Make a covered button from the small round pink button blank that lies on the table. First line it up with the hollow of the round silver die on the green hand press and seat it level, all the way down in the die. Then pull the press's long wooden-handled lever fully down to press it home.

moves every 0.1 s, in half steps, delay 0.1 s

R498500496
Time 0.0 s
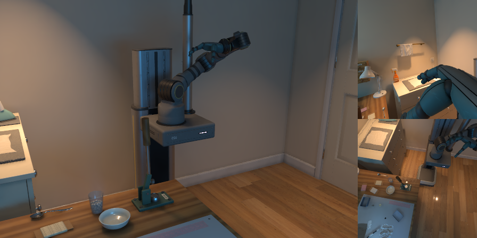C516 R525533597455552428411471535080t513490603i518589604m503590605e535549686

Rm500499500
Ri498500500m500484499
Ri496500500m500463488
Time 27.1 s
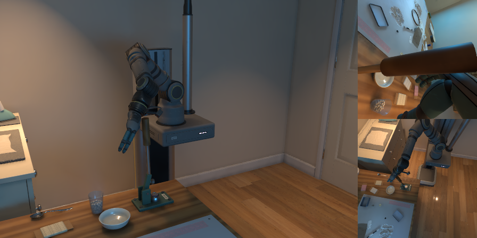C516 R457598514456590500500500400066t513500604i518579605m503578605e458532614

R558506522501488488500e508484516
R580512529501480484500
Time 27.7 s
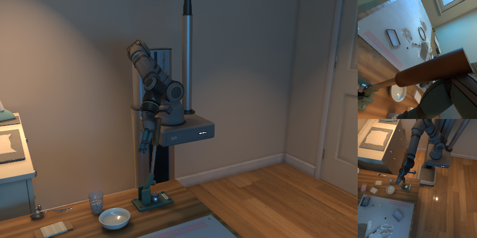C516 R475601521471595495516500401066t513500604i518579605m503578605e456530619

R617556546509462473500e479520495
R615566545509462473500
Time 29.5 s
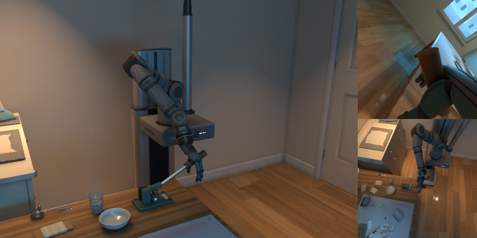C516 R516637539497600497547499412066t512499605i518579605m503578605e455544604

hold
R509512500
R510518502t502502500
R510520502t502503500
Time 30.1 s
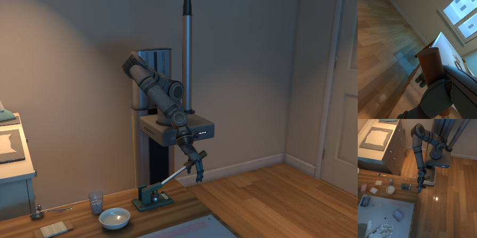C516 R516637539498600497547499412065t513501604i518579605m503578605e455544604

R510522502
hold
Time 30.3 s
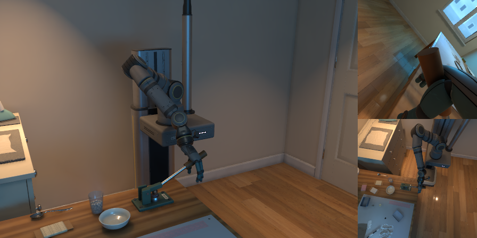C516 R516637539498600497547498412065t513501604i518579605m503578605e455544604

R510522502t500501500
R510524502
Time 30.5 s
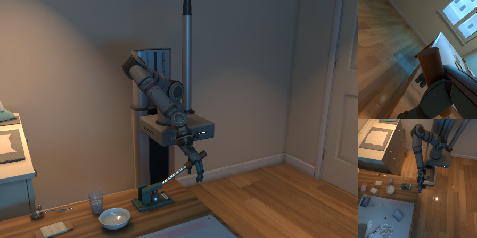C516 R516637539499600497547498412065t513501604i518579605m503578605e455545604

hold
Rt500501501
R508522503
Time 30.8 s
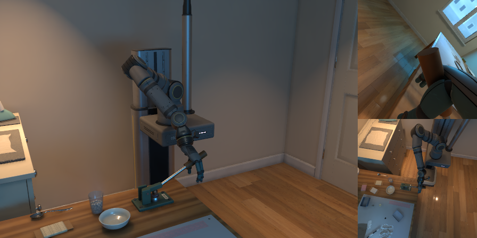C516 R516637539499600497547498412067t512499605i518579605m503578605e455545603

Rt500501501
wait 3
Rt501503500
hold
Rt501504500
R504506498
R495484494
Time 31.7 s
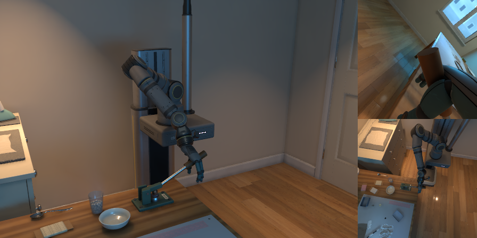C516 R516637539499600497547498412065t513500604i518579605m503578605e455544604

R478452487t501502501
R459420476t501501501e516436546
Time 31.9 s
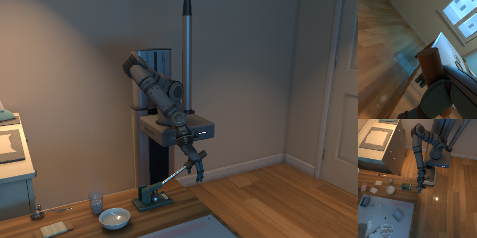C516 R516636539498600498547499412065t513501604i518579605m503578605e456541606

R443402466499502507500e499448555
R428398460499504507500e474476551
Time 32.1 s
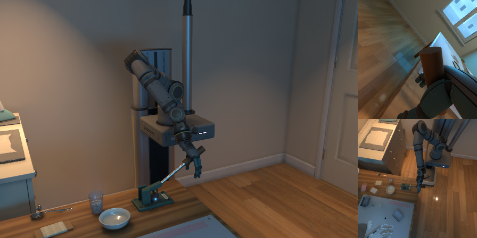C516 R512628537497600497547499412065t513501605i518579605m503578605e457536610

R417404457497512513500e479482547
R408412455494522519500t500501500e502470539
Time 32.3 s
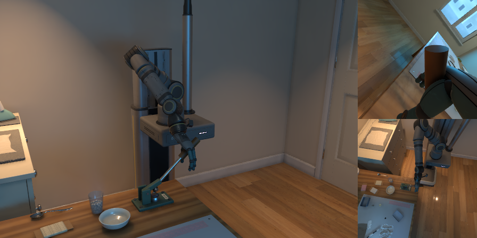C516 R505620534496600497545499411065t513501605i518579605m503578605e453535615

R400424454491530527500
R396430454489536532500
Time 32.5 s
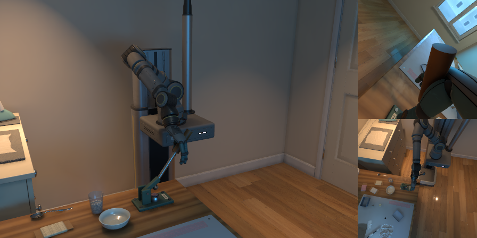C516 R497613530491600496540500408064t513501605i518579605m503578605e454533617

R391438454489538535500t499500500
R390446455491538536500t499499500
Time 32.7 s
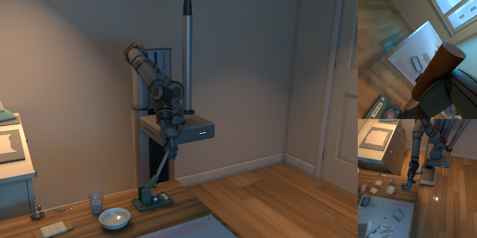C516 R488607526483598495530501405064t513501605i518579605m503578605e456530619

R396454459492536533500e534482492
R407464462493532530500e529490486
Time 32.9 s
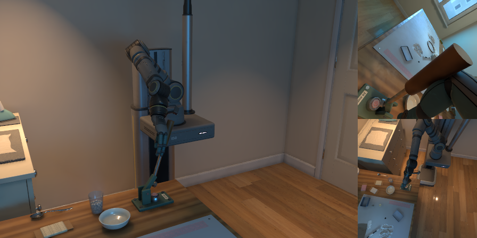C516 R478603522474597496520501402065t513501605i518579605m503578605e458529618

R421472468495526525500e523494484
R437480474496520522500t500498499i500502500m500502500
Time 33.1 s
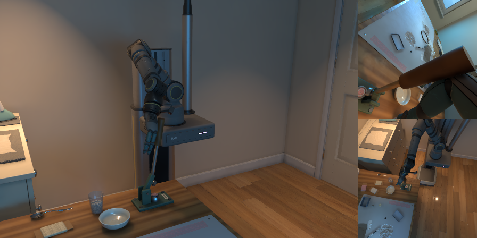C516 R470600519467594497511501401065t513500605i518579605m503578605e460529617

R445486476498516519500
R451488478497514517500t500498500
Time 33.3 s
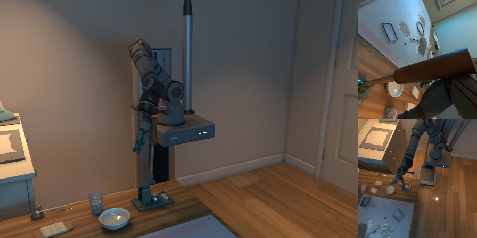C516 R464599517462593499505501400067t513500605i518579605m503579605e460529616

R461468473t500494500i500506500m500506500
R479440468t500497500i500503500m500501500
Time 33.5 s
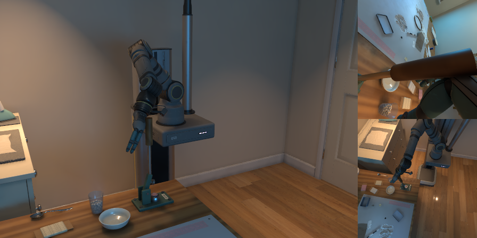C516 R460598516459591500501500400069t512498604i518581605m503580605e460530615

R516418478500502504500t500496500i500504500m500505500
R552416501t500494499i500505499m500507500
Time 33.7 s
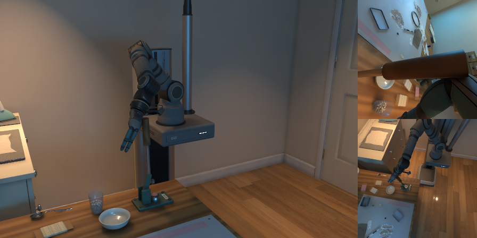C516 R458593513457591500500500400075t512495604i518584605m503583605e460530614

R585436531m500507500e543460523
R611460556t501496499e555450537
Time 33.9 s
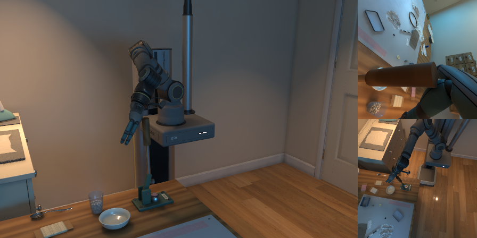C516 R462586513457590500500500400080t512492604i518588605m503587605e463528615

R624482572t502497499e560448543
R620494578t501499500e559454546
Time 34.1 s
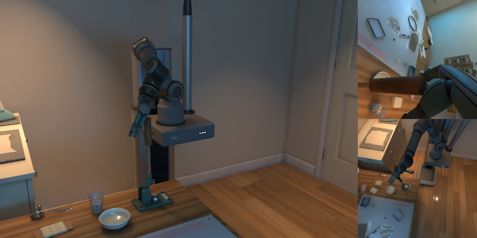C516 R471583518457590500500500400080t512489603i518589604m503590605e468524619

R610496574e556460543
R597496567t500501500
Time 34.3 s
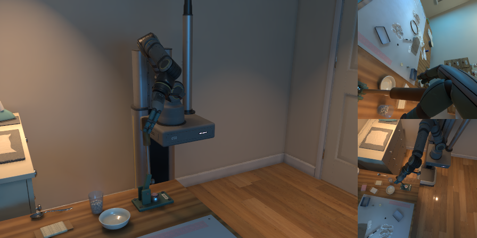C516 R481582525457590500500500400080t513489603i518589604m503590605e472520623

R579498554t500501500
R561498541
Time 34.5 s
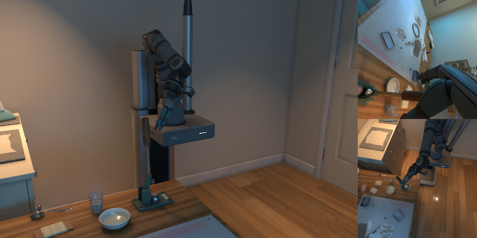C516 R489582530456590500500500400080t513489603i518589604m503590605e476518626

R538498526
hold
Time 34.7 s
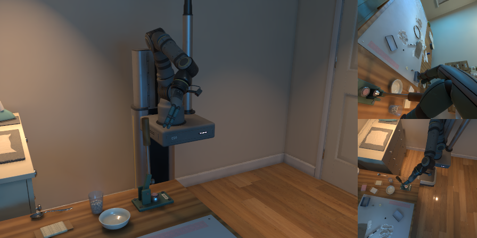C516 R494582533456590500500500400080t513490603i518589604m503590605e478517627

R506500504
hold
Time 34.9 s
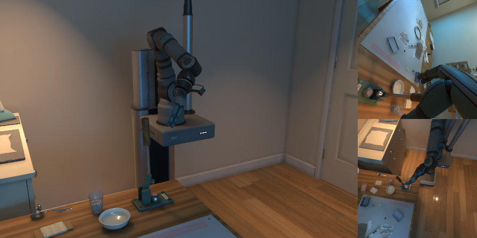C516 R495582535456590500500500400080t513490603i518589604m503590605e478517627

hold
hold
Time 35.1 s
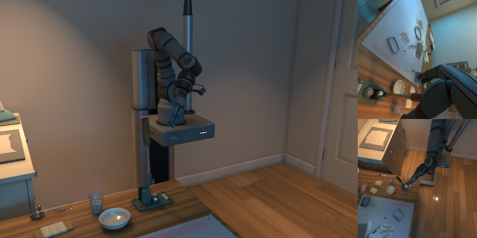C516 R496582535456590500500500400080t513490603i518589604m503590605e478517627

hold
hold
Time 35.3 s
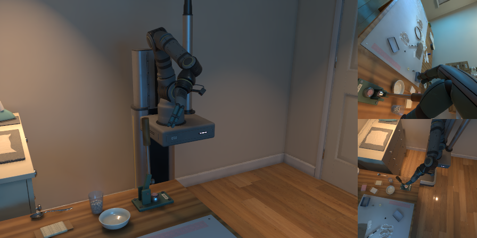C516 R496582535456590500500500400080t513490603i518589604m503590605e478517627

hold
hold
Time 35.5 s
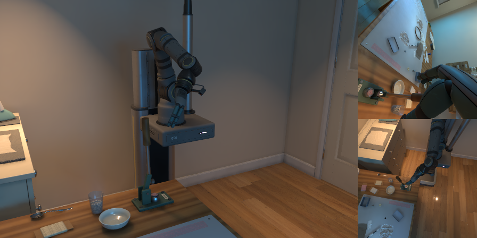C516 R496582535457590500500500400080t513490603i518589604m503590605e478517627

hold
hold
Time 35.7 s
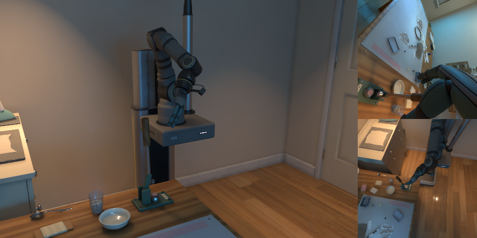C516 R496582535457590500500500400080t513490603i518589604m503590605e478517627

done
